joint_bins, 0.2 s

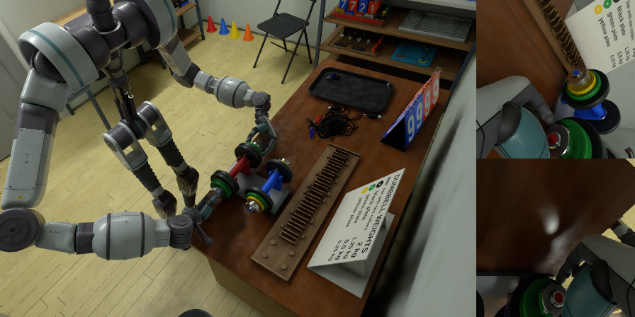R joints 49 56 -75 101 123 -57 121, 457 -86 88, 1 100 1, -54 1 -84, 40, tips 21 16 153, 22 99 154, 8 54 92. L joints -8 23 9 105 92 -62 41, 458 212 87, 0 -100 1, -80 0 60, 40, tips 22 -16 153, 21 -99 155, 9 -54 91. Torso joints 552. Base. Camera 990 -549 1090, -42 50 -75, 82 56 -9

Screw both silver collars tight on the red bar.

128 129 128 130 126 130 128 85 128 128 128 128 128 128 128 129 129 128 129 127 128 127 128 131 85 128 128 128 128 128 128 128 128 129 128 128 128 128
